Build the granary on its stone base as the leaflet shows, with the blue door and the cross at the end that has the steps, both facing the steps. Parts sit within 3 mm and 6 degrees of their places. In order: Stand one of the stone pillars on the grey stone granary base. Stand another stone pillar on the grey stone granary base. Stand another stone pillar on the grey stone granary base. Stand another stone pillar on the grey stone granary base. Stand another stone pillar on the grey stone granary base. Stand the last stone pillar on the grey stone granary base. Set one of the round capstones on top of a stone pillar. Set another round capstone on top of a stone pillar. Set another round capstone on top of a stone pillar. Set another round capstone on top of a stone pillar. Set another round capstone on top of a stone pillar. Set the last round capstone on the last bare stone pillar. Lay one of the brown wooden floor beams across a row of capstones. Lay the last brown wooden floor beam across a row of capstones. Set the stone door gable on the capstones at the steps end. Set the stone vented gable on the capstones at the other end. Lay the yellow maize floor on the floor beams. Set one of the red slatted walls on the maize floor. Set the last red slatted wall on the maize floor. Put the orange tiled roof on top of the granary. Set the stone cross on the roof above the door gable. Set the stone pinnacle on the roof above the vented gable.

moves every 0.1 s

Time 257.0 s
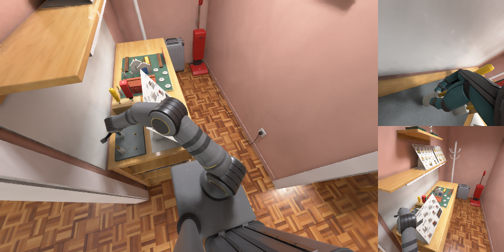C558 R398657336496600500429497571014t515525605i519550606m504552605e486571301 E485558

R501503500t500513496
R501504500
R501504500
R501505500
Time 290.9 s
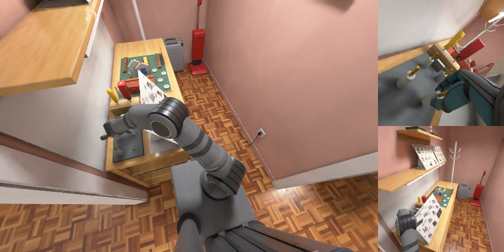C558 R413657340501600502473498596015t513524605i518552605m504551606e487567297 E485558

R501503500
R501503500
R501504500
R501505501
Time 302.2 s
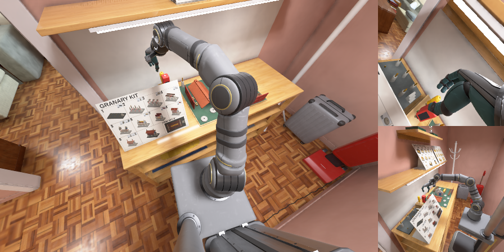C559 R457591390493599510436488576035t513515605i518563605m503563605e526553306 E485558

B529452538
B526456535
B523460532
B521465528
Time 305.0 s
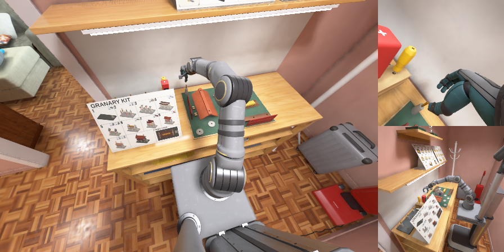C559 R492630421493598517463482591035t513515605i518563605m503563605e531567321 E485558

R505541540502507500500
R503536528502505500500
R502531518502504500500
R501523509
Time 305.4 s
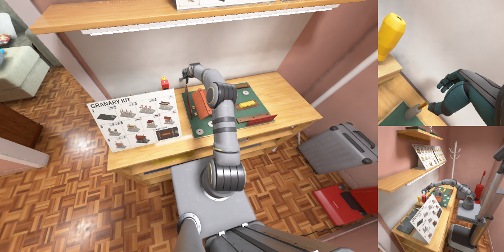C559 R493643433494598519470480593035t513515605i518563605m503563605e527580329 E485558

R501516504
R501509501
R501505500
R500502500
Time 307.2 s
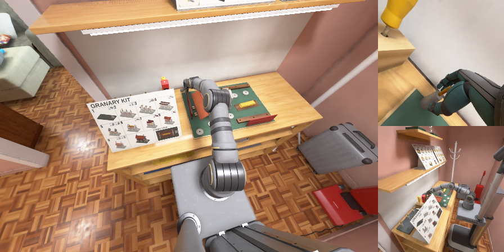C559 R494664435494598520471479594035t513515605i518563605m503563605e526590333 E485558

hold
R500500500
hold
Rt500507500i500496500m500496500
hold
Ri500496500m500496500
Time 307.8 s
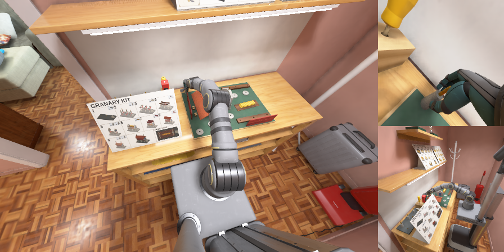C559 R494664435494598520471479594027t513520605i518559605m503560605e526591333 E485558

Rt500505500i500496500m500495500
Rt500505500i500496500
Ri500496500m500496500
Rt500505500i500496500m500495500
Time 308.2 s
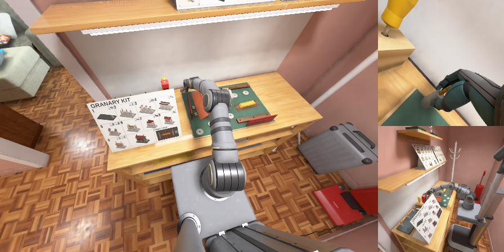C559 R494664435494598520471479594018t513525605i518555605m503555605e526591333 E485558

Rt500500499i500495500
Rt500502499i499500500m500499500
Rt500506498i499498499
Rt501512497i499497498m500499499
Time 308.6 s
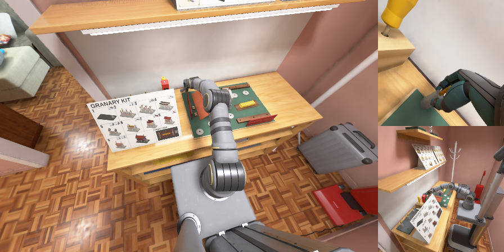C559 R494664435494598520471479594017t513525604i517555605m503554605e526591333 E485558

Rt501513497i500493498m500497499
R501493500
R501482500t500510497m500496498
R501467499500503500500
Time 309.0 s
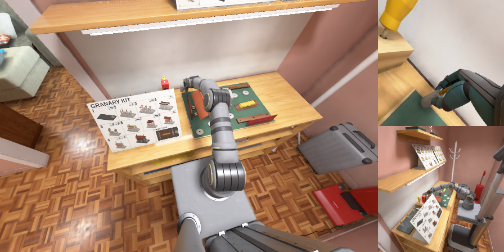C559 R494663434494598520471479594015t513527604i518554605m503554605e526590333 E485558

R501452497500507500500
R502441494500513500500
R505433490500518500500
R508431485500522500500
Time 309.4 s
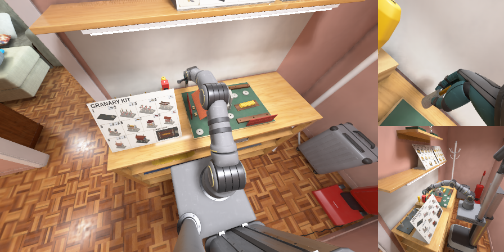C559 R495644433497598521484479597015t513527604i518554605m503554605e521578327 E485558

R511430480500524500500
R513431476500525500500
R515433472500526500500
R517435469500525500500e486468462
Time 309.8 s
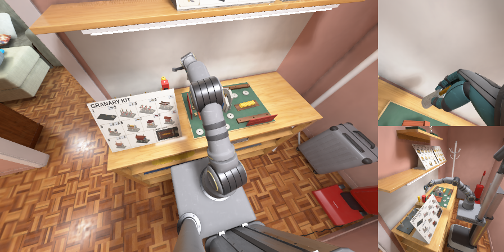C559 R499623425502598521510479597015t513527604i518554605m503554605e512565316 E485558

R518437467500524500500
R518442467500521499500
R516449470499518499500
R513461477499513499500
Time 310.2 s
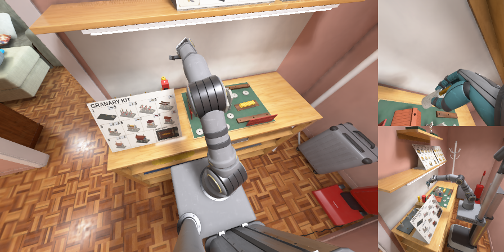C558 R504605415506598520532479592015t513527604i518554605m503554605e510557305 E485558

R508476487
hold
hold
hold
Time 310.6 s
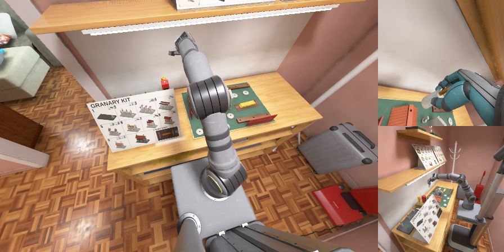C559 R505601413508598520536479591015t513527604i518554605m503554605e511555302 E485558

hold
hold
B500504500
B500511500
B500520500
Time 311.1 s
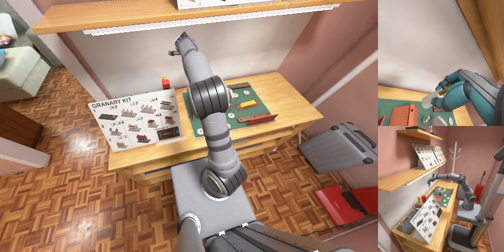C559 R505601413508598519536479591015t513527604i518554605m503554605e511555302 E485558

B499529500
B499537500
B499543500
B499550500
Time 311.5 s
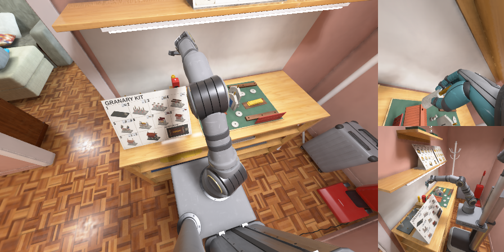C559 R505601413508598519536479591015t513527604i518554605m503554605e513555303 E485558

B499556500
B499562500
B499566500
B499570500
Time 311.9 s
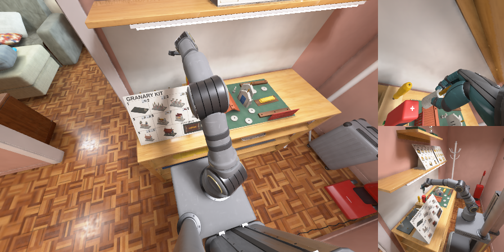C559 R505601413508598519536479591015t513527604i518554605m503554605e514555303 E485558

B498572500
B498574500
B499574500
B499574500
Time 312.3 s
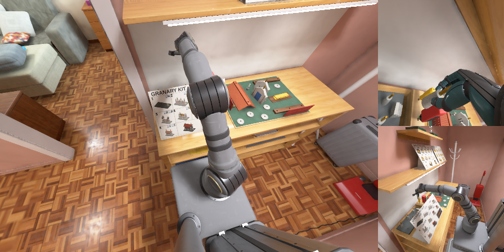C558 R505601413508598519536479591015t513527604i518554605m503554605e514555303 E485558

B499572500
B498570500
B498566500
B499562500
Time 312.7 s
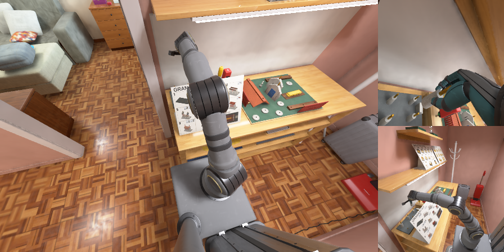C558 R505601413508598519536479591015t513527604i518554605m503554605e511555302 E485558

B499556500
B499550500
B499544500
B500537500
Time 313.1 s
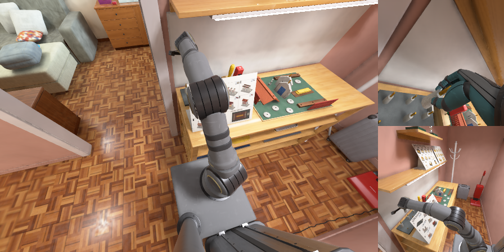C558 R506601413508598519536479591015t513527604i518554605m503554605e513555303 E485558

B500529500
B499520500
B499512500
hold
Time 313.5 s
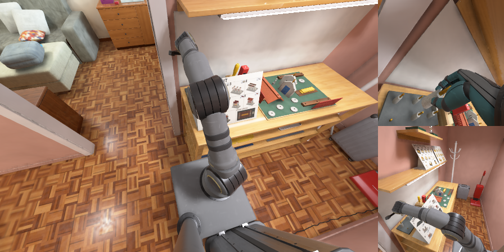C558 R506601413508598519536479591015t513527604i518554605m503554605e511555303 E485558

hold
hold
hold
hold
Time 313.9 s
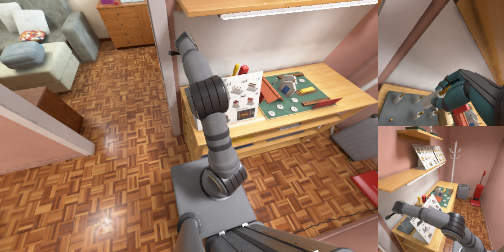C559 R505601413508598519536479591015t513527604i518554605m503554605e511555302 E485558

hold
hold
R501512502500504500500
R501526504500508500500
R501542507500513500500
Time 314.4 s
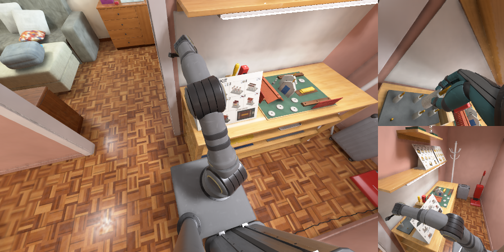C558 R505605414509598519540479589015t513527604i518554605m503554605e509556303 E485558

R501550508500517500500
R501554509500520500500
R501554508500522500500
R501554507500523500500
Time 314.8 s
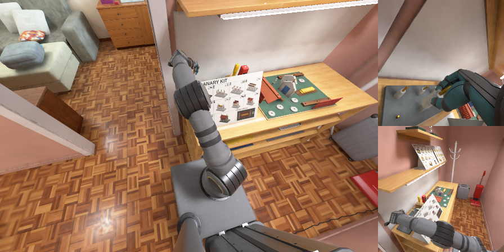C559 R506620416512598517556480580015t513527604i518554605m503554605e502564310 E485558

R501553506501523500500
R501554505501523499500
R501554505501522499500
R502553504500520500500
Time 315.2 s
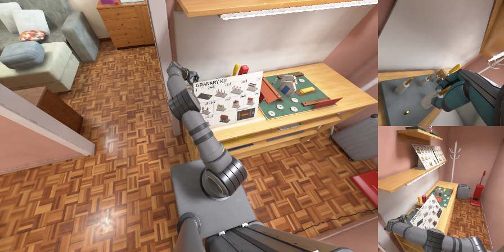C559 R506639418517598513576479561015t513527604i518554605m503554605e496578317 E485558

R502550503500517500500
R502542501500513500500
R501534500500509500500
R501524500
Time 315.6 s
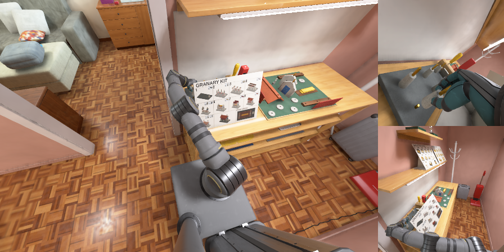C559 R506653418518598511584479550015t513527604i518554605m503554605e496592323 E485558

R501516500
R501509500
hold
R501502500
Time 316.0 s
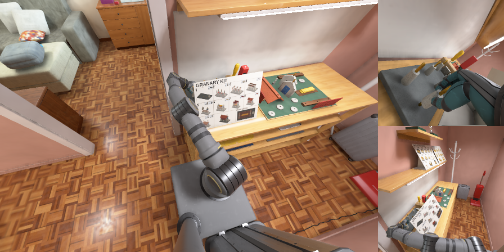C559 R506656418518598510585479549015t513527604i518554605m503554605e496595324 E485558

hold
hold
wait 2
R501500500500501501500
R502500501500501502500
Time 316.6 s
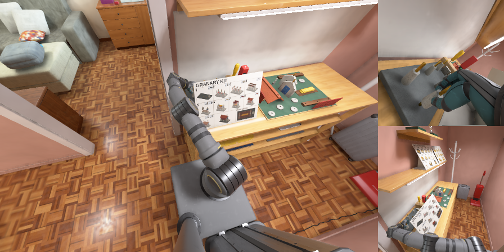C559 R507656418518598510585479549015t513527604i518554605m503554605e496595325 E485558

R503501502500501503500
R504501503500500503500
R503502503
R502502502
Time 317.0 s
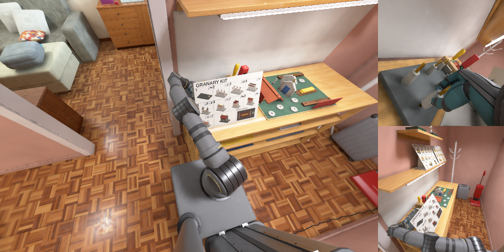C559 R507657419516598510586481548015t513527604i518554605m503554605e497595325 E485558

R501503501500500501500
R501503501t500509497i499493497m501497499
R501504500
R501504500
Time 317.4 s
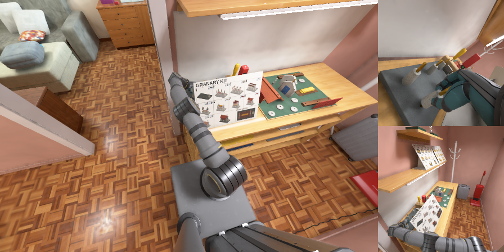C559 R507658419515598510586482548015t512526604i518553604m504554605e497596326 E485558

R500505500
R500505500
R500506500
R501508500
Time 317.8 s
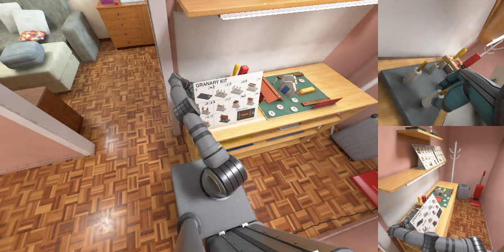C558 R507659419515598511586482548015t512526604i517554604m504554605e497597326 E485558

R501499500
hold
hold
hold
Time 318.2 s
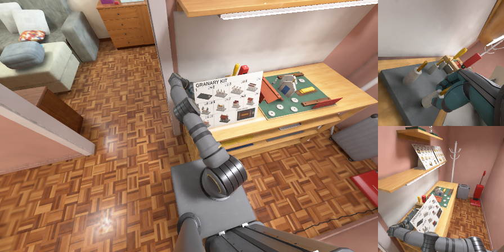C559 R507659419515598510586482548015t512527604i517554604m504554605e498597326 E485558

hold
hold
R500498500
R500496500
